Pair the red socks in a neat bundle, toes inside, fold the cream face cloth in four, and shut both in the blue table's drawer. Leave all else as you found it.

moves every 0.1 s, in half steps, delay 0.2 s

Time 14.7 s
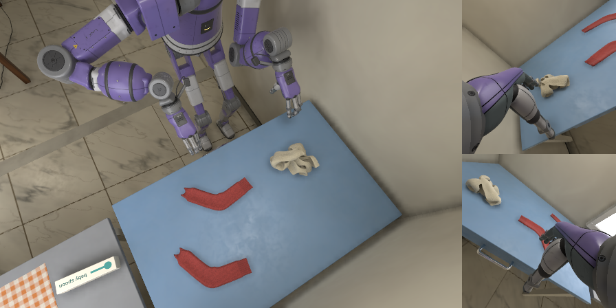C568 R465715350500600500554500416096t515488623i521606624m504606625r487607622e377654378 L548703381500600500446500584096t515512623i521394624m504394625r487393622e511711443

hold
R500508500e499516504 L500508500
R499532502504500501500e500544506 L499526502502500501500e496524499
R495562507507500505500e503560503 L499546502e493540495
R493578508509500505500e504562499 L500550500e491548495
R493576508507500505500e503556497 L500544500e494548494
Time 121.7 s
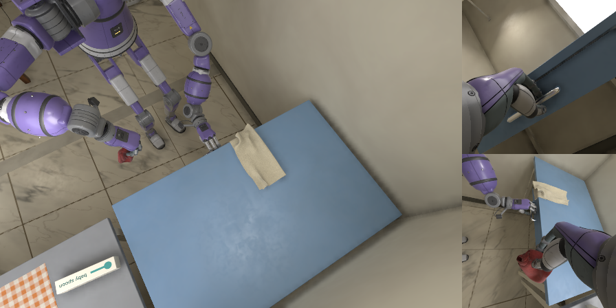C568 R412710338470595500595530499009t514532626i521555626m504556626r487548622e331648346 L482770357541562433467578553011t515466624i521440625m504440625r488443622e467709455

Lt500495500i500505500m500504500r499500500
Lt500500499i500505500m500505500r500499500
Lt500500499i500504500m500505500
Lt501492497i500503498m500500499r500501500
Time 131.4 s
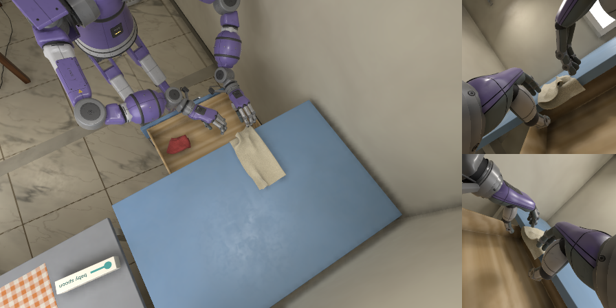C568 R488746376541587474586453478054t515512624i521581626m504581625r487582622e385689357 L517749386535571439465570562059t515490624i521416625m504416625r487416621e494688490

R540522502494522446500e525570580
R527512502496514463500e522542556
hold
hold
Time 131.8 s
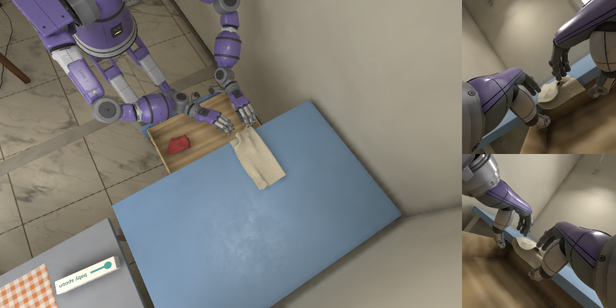C568 R498749377567564463556423469054t515512624i521581626m504581625r487582622e388707374 L517749386535571439465570562059t515490624i521416625m504416625r487416621e494688490

hold
R500502500 L511512479
L521522458
L525522450
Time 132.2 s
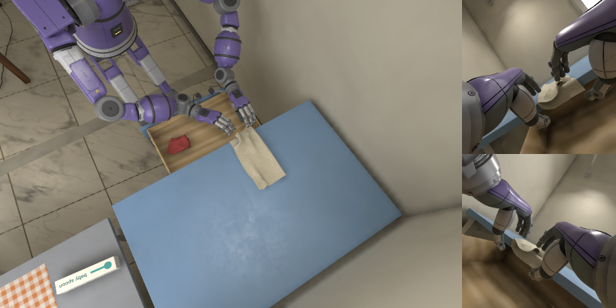C568 R498749377567564462555423469054t515512624i521581626m504581625r487582622e389708374 L518750384535571439465570562059t515490624i521416625m504416625r487416621e494688488

L524512456e491508452
L523500463e495500459
L518488472
L509476486
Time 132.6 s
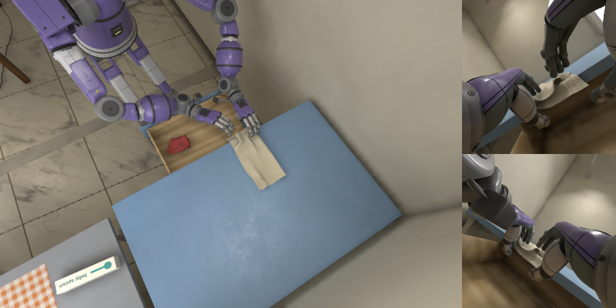C568 R498749376567564462555423469054t515512624i521581626m504581625r487582622e389708374 L522753376535571439465570562059t515490624i521416625m504416625r487416621e492691480

L500464497
L497458506
L497458506t500496500i500503500m500503500r500503500
L499468501501500501500t500494500i500509500m500508500r500509500
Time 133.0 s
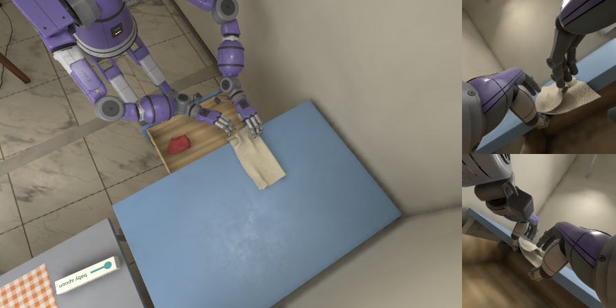C568 R498749376567564462555423469054t515512624i521581626m504581625r487582622e389708374 L523747373535571439465570562059t515490624i521416625m504416625r487416621e493689478

L503476497504500504500t500494500i500506500m500511500r500510500
L502490496507500505500t500495500i500505500m500505500r500505500
L501500499510500505500t500496500i500504500m500504500r500503500
L501506499511500506500t500497500e506480492
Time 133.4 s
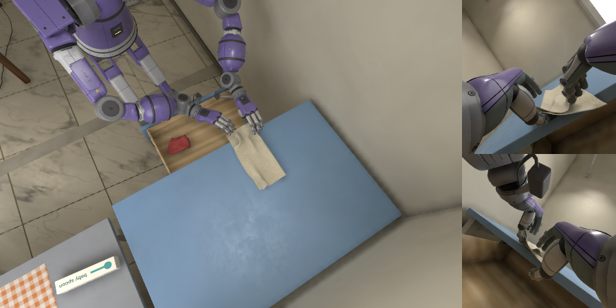C568 R498749376567564462555423469054t515512624i521581626m504581625r487582622e389708374 L523741373534573441463568563045t515484624i521423625m504425625r487425621e496684481

L501504499511500506500t500501500i500499500m499500500r500502500
L501504499511500506500t500496500i500502500m500501500r500505500
L500508500511500506500t500498500m500502500r500502500
L501506499510500505500t500493500i500508500m500508500r500505500
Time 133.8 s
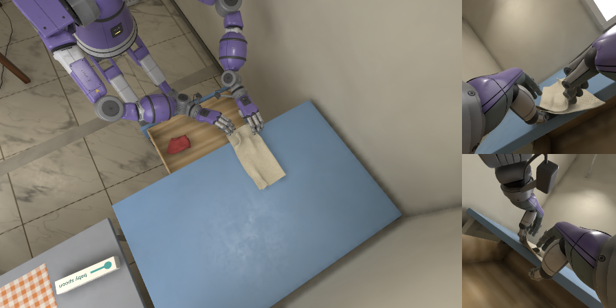C568 R498749376567564462555423469054t515512624i521581626m504581625r487582622e389708374 L524742373531578446461562568042t515483624i521425625m504426625r487426621e496681480

L501506499510500505500t500490500i500509500m500505500r500505500
L500504497510500507500i500504500m500505500
L500504500510500507500t500497500i500504500m500504500r500504500
L500504500510500505500t500501500i500499500m500501500r500504500
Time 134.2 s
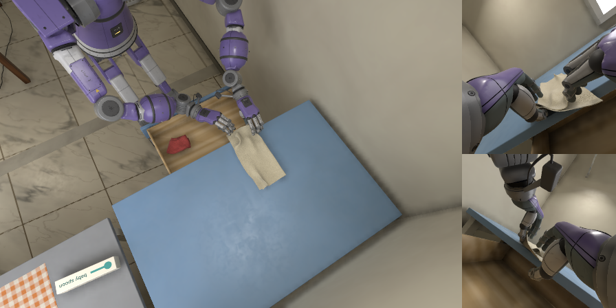C568 R498749376567564462555423469054t515512624i521581626m504581625r487582622e389708374 L524744373527584453458554573024t515473624i521434625m504432625r487433621e497677477

L500506500510500505500t500497499i500503499m500501499r500505500
L500504500508500503500t500499500i500501500m500502500r500501500
L500504500507500505500t500498500m500501500r500503500
L500504500507500505500t500496499i500502500m500502500
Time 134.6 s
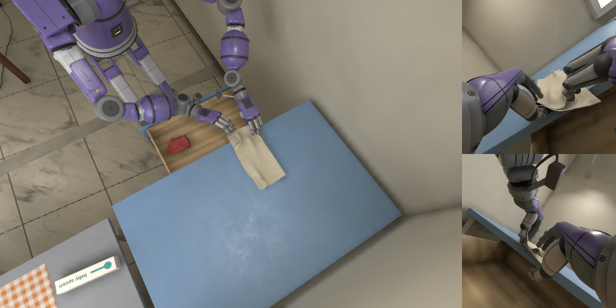C568 R498749376567564462555423469054t515512624i521581626m504581625r487582622e389708374 L524745374524588459456548576020t515471624i521436625m504435625r487438621e498674475

L500504500t500497500i500503500m500504500r500505500
L500504500504500502500t500497500i500504500m500505500r500505500
Lt500498501r500505500
L500502500t500497500i500504500m500505500r500505500
